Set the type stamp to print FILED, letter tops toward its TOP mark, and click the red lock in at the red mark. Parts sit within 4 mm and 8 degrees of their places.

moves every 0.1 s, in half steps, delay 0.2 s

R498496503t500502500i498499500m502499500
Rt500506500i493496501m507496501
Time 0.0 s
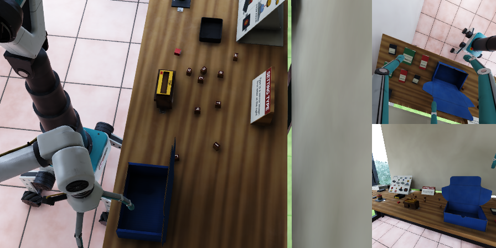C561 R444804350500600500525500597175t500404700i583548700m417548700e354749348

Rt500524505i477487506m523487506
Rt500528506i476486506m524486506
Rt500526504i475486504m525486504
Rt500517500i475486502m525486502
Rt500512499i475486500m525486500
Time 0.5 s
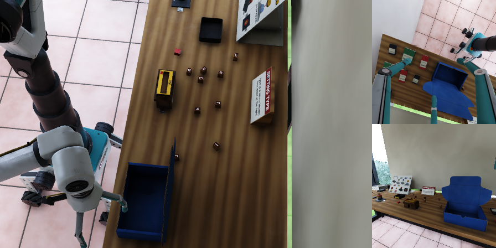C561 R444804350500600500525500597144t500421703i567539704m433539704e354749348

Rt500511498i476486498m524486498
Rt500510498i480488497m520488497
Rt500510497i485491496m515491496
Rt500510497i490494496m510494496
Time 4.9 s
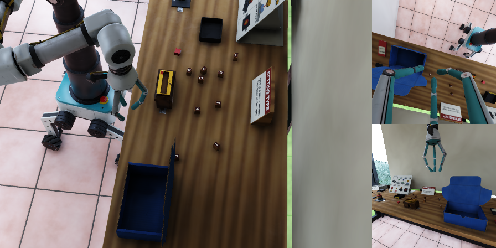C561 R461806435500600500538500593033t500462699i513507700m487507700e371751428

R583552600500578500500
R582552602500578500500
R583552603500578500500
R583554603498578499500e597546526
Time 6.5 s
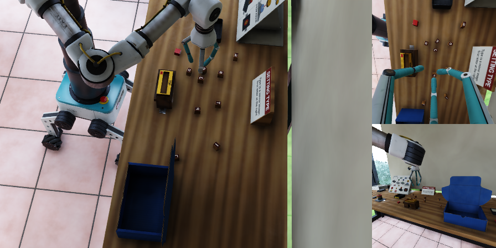C561 R518844502498600501581502441033t500462699i513507700m487507700e440785457

R580556601500576497500
R581558599498576499500
R581558599498576499500
R578558597500576497500
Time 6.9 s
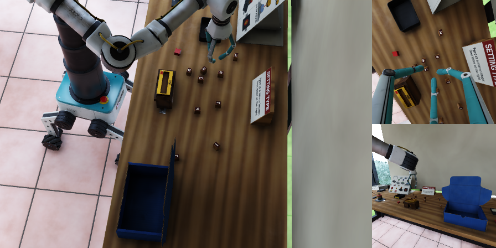C561 R532854519499600501546501411033t500462699i513507700m487507700e452791476

R571556589500570497500e547498626
R562552578500560497500
R548542560498544496500
R532534541498530496500
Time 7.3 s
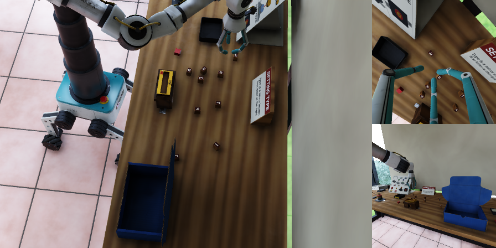C561 R546865536499600501503501400033t500462699i513507700m487507700e462793499

R516520522500518497500
hold
hold
hold
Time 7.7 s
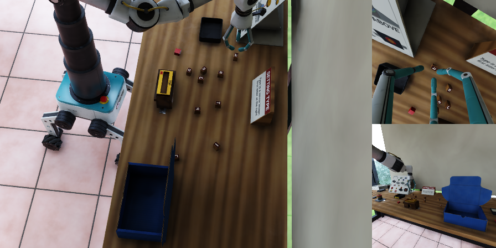C561 R553872544499600501481500402033t500462699i513507700m487507700e466792513

hold
hold
hold
hold
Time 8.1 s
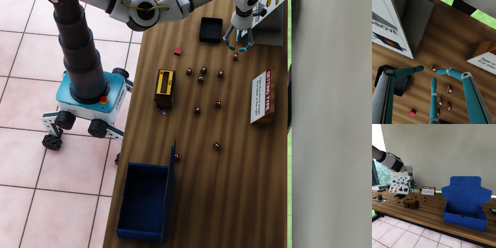C561 R553872544500600501480501402033t500462699i513507700m487507700e466792513

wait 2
R494520488497500500500
R491540479
R491548479
R494542488
R497536498
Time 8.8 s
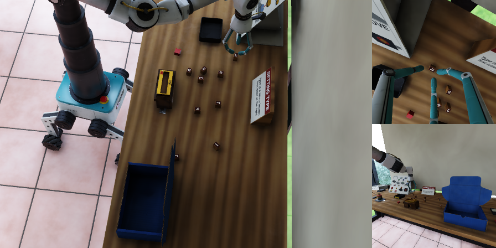C561 R552876542500600500480500402033t500462699i513507700m487507700e465793513

R498532503
R498526503
R498518503
hold
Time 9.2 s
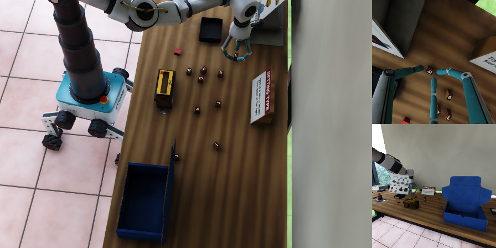C561 R552883541500600500480500402033t500462699i513507700m487507700e465795515

hold
hold
hold
R497498500t500511500i492496500m508496500
hold
